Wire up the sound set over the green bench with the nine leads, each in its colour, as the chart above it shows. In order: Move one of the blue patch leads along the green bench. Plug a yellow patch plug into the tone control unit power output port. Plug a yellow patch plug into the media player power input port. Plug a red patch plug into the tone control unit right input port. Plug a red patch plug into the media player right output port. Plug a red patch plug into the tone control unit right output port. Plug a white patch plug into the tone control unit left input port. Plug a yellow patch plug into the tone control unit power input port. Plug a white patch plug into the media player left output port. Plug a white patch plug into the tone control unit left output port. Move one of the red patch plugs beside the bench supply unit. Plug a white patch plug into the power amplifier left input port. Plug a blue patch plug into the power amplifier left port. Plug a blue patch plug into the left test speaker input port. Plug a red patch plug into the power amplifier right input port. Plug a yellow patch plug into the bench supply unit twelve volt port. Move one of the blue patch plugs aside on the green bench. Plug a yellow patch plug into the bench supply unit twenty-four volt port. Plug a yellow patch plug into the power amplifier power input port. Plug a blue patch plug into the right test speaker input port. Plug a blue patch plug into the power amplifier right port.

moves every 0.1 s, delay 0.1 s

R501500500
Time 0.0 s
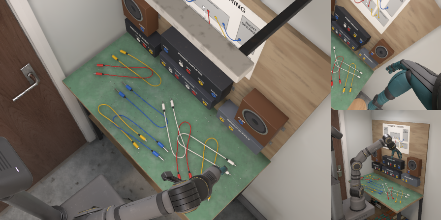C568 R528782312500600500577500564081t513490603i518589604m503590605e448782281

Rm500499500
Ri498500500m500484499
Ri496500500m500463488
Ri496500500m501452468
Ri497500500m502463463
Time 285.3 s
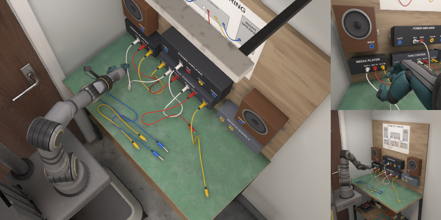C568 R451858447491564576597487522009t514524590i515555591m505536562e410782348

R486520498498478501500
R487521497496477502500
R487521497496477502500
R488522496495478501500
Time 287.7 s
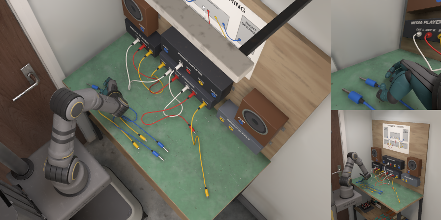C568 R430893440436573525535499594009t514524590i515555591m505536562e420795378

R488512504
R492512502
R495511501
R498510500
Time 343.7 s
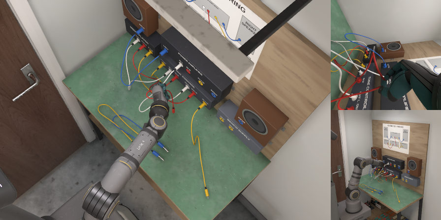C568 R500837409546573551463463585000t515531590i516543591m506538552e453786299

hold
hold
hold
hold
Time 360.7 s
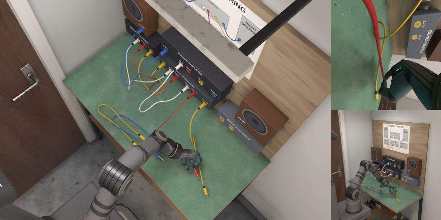C568 R527889348528573438593495535000t514530591i516546592m505537553e461799319

R498489514499492495500
R497484519499489493500
R496480524499486491500
R496476528500484490500
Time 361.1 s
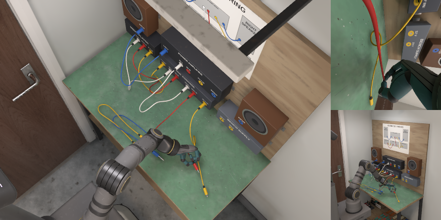C568 R527885353538570440589489544000t514530591i516546592m505537553e459798319

R495474531501482489500
R495473532501481488500
R495475530502480489500
R497478526503479491500
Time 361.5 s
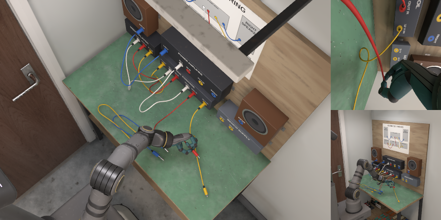C568 R526876365560564452575477562000t514530591i516546592m505537553e455796318

R497481521503479493500t502510495i502490494
R498483517503478495500t502512494i503488493
R498485516504478496500t502509495i502491494
R498485515504478496500t501510495i502490494
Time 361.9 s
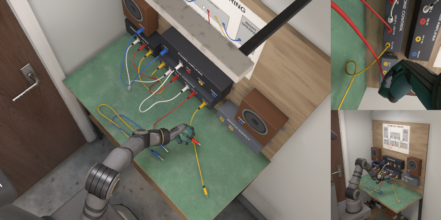C568 R525869373575560472554469578000t514530591i515545592m505537553e452792315

R498485516505478496500
R498485516505478497500
R499486515505477497500
R499486515505477497500t502512493i502488492
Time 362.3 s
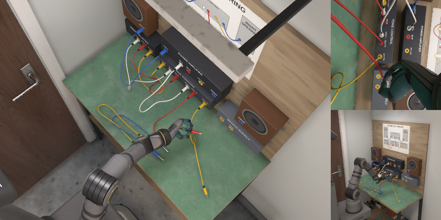C568 R524864379582557493533463587000t514530591i517545593m505537553e451789310

R498487514505478498500t503514492i502486490
R497486514505478498500t503516491i503485489
R497486515504478500500t504517489i504483487
R496485516503477501500t504519488i504482486
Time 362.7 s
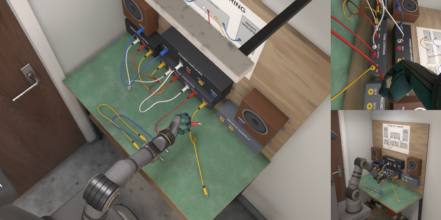C568 R523859386581554522505457590000t514530591i516545593m505537553e453788305

R495484518500477503500
R493484519498477505500
R492484520496478505500
R491485519495478505500
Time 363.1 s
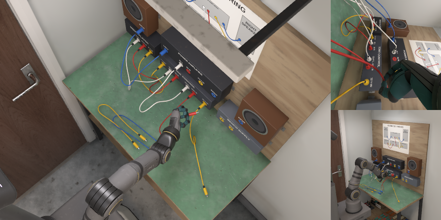C568 R520854393570558543482457588000t514531591i516545593m505537553e455787302

R491485518495478504500
R491486518495478504500
R488484522494478504500
R485481528493478504500t504517489i504483487
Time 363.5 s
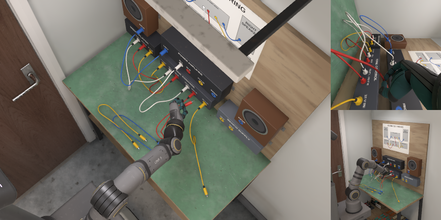C568 R516849400554564555461461583000t513531591i516545593m505537553e459788301

R481477533492479504500t503516491i503485489
R480476534492481503500t502511494i502488492m500501499
R484479531492485502500t502509495i502490494
R491485526494489501500
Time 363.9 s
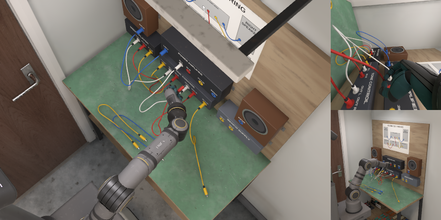C568 R510842410539570560445465576000t513531591i516545593m505538553e462792305

R499492521t503511494i502489492
R506497515499497500500t503513493i503487491
R508499510t503515491i503485489
R507500506t503514492i503486490
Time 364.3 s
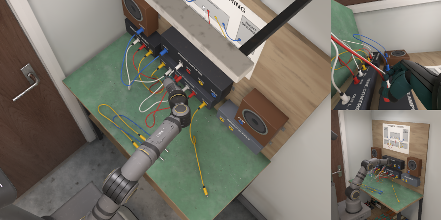C568 R508838419532574559438469572000t513531591i515545593m505538552e465796312

R504499503t502510495i502490494
hold
R501499500
hold
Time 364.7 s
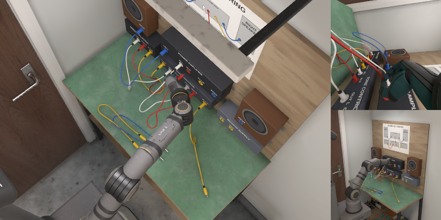C568 R510838420532574560437469572000t513531591i516545593m505538552e466798313

hold
hold
hold
R502499501499501502500
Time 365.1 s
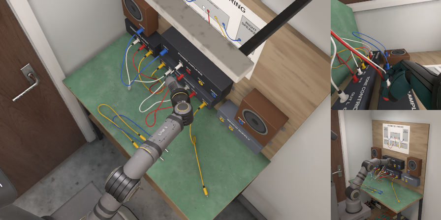C568 R510838420532573560437469572000t513531591i516545593m505538552e466798313

R504498502498503503500
R505498504497504504500
R505498504496505504500
R505499504
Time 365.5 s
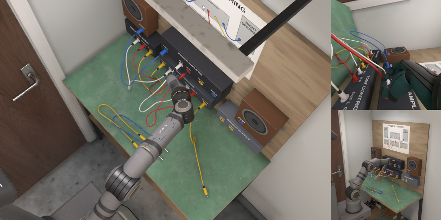C568 R511838421531576557441469574000t513531591i516545593m505538552e466799315

R505499503
R506499503500501501500
R505500503
R503499503
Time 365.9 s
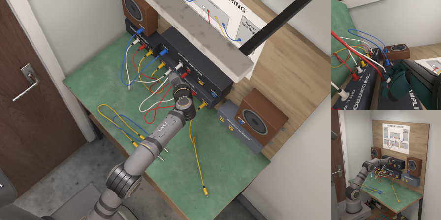C568 R513838423531578554443469576000t513531591i516545593m505538552e467801317

R502500501
Rt503512494i503488492m500500501
Rt503513493i503487491
Rt503515491i503485489
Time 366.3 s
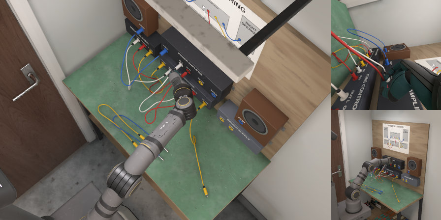C568 R513838423531578554444469577000t513530591i515545593m505538552e467802317

Rt504517490i504484488
R502500500t504519487i504482485
R503500502
R505500503
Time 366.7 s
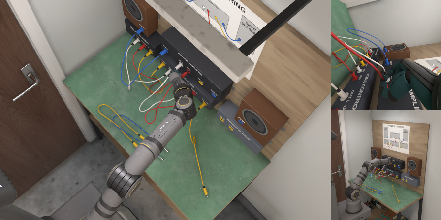C568 R513838423531578554444469577000t513531591i516545593m505538553e467802317

R506501504t504519488
R507501505
R507501505
R508501505
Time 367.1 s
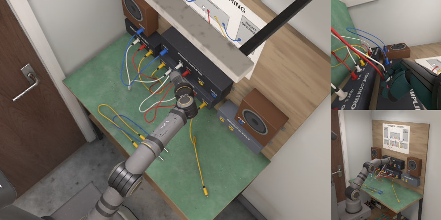C568 R514838424531578554443469576000t514531591i516545593m505538553e468803319

R509502506
R510502506
hold
hold
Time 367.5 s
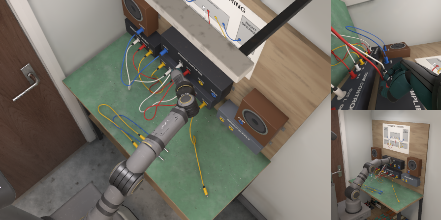C568 R515838426531578554443469576000t516530591i516545592m505538553e469805320

R506502503
hold
hold
R504501500
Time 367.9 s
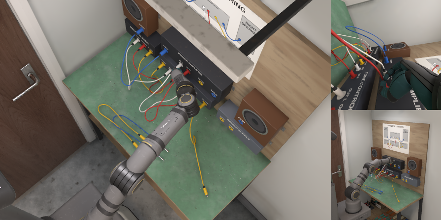C568 R515838426531578555443469576000t516530591i516545592m505538553e469806321

R502500498
R501500497
R499500497
R499500497
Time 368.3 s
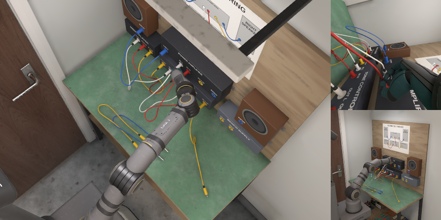C568 R515838425531578554444469577000t516530592i516545592m505538553e469805320

Rt501519488i503484489
Rt502520486i503483487
Ri504483487
hold
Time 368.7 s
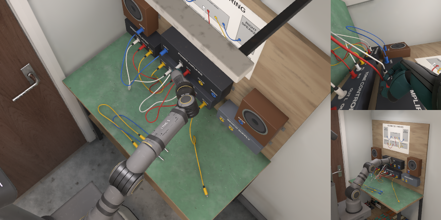C568 R515838425531578554444469577000t515530592i516545592m505538553e469804319

hold
hold
Rt503520486
Rt502515490i503489491m500500501
Rt500504496i500500497m500498505
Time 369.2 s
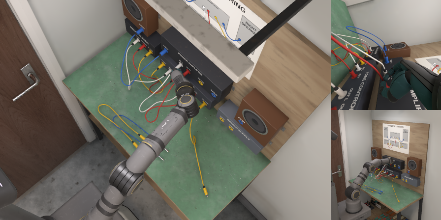C568 R515838425531578554444469577000t515530592i516545592m505538553e468804319

Rt500495500i499509500m500499506
Rt500493499i499510500m500499504
Rt500492500i498510501m500500502
Rt500496499i499504500m500500502
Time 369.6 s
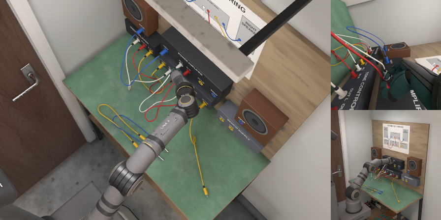C568 R515838425531578554444469577001t514529591i515549591m506537558e468804319

Rt500499500i500501500m500500504
R500498498i500499500
R499490495
R498483489
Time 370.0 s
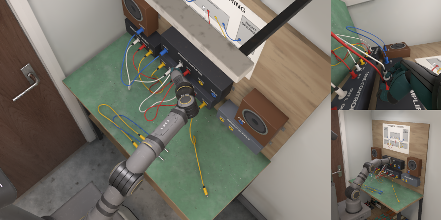C568 R514838425531578554444469577010t514524591i514555591m506537561e468804319

R500487476501502500500
R504499463503505499500
R508514451504508499500
R511524445504511499500
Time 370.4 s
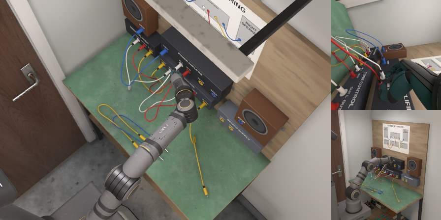C568 R514834418533577555445468577010t514524591i514555592m506537562e466798313

R511528444505513498500
R511528447506515497500
R510526451506518496500
R509526453506520496500
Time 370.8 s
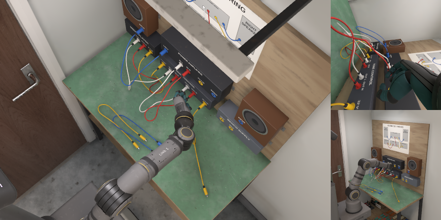C568 R519843399543572555457463582010t514524591i514555592m506537562e461789301

R510526452506521495500
R510527452505521494500
R510522458502522495500
R508518467499523496500
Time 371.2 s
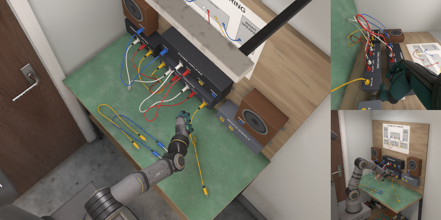C568 R522851382559565548475458587010t514524591i514555592m506537562e455785295

R507514474496523498500
R505513477495523499500
R505512478494523500500
R506512477494523500500
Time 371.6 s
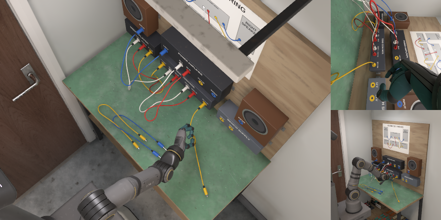C568 R525857372571563531495460592010t514524591i514555592m506537562e450784293

R507513476494523501500
R507514475494523501500
R507514475494523501500
R507514475494523502500
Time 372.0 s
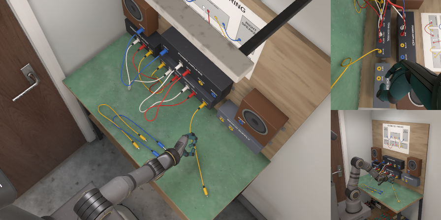C568 R528862362576565503524468591010t514524591i514555592m506537562e448784294

R508514475495523502500
R508514475495523503500
R508514474495523503500
R508514474495523504500
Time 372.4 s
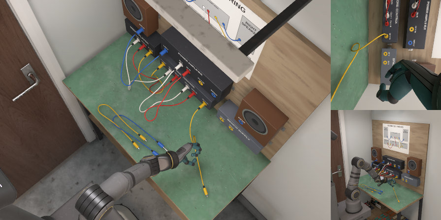C568 R530867352572566478549474583010t514524591i514555592m506537562e449785297

R508513475495523504500
R508513478496523504500
R507511481496523504500
R508511482497523505500
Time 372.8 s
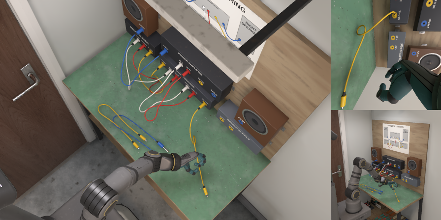C568 R532871344561567458569481570010t514524591i514555592m506537562e452787302

R509514480497522507500
R511517477498521509500
R512518480499519510500
R511518486501517510500
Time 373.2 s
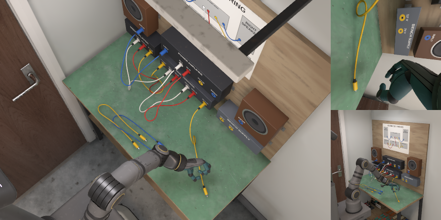C568 R535877335540569440588490546010t514524591i514555592m506537562e457790307

R509521491501513508500
R506525495501509506500
R503524497
R502519499
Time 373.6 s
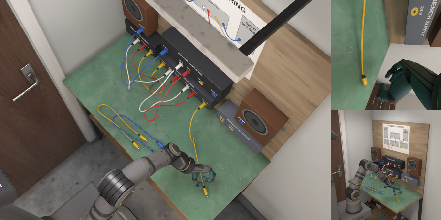C568 R537884331521573435595499530010t514524591i514555592m506537562e463795311

R501512499
R500507500
R500503500
R500502500
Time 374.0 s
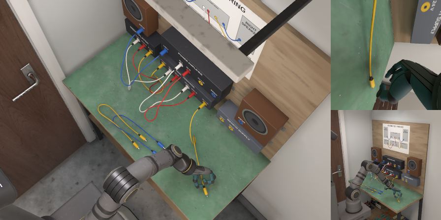C568 R538890331519573435596500529010t514524591i514555592m506537562e466797313

hold
hold
hold
R501506500
R500513500
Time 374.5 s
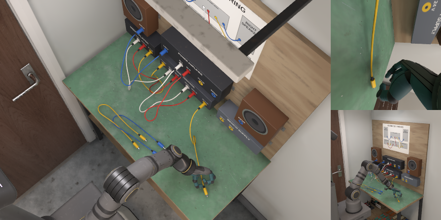C568 R537890331520573435596500529010t514524591i514555592m506537562e466797313

R500516500
R500515500
R501512499
R501511499
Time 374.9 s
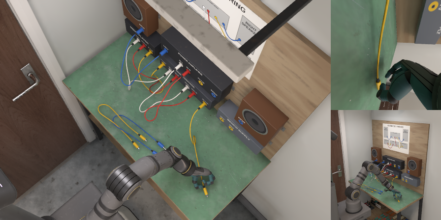C568 R537894331520573435596500529010t514524591i514555592m506537562e467800315

R501509499
R501508499
hold
hold
